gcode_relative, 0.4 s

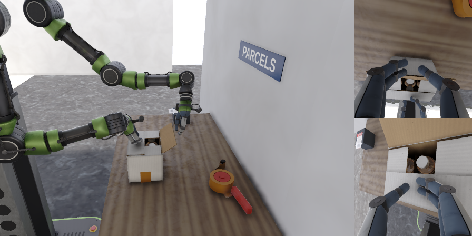R 456 33 176, 38 43 -82, 18 -90 -39, 14, tips 0 -16 146, 12 15 147, -12 16 147. L 656 37 203, -17 0 -99, 2 -100 0, 21, tips 0 19 145, 12 -19 146, -12 -19 146. Base. Camera 506 -950 744, 12 89 -43, 99 -12 3

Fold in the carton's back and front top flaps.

T1 G91 G1 X-0.3 Y0.0 Z0.2 A0.0 B0.0 C0.0 S21.5
T1 M100 (middle) 0.0 -1.1 -0.2
T2 G91 G1 X-10.5 Y0.4 Z-18.9 A-0.1 B0.1 C-0.2 S15.0
T2 M100 (thumb) 0.0 -0.7 0.0
T2 M100 (index) 0.0 1.3 0.4
T2 M100 (middle) 0.0 1.8 0.4
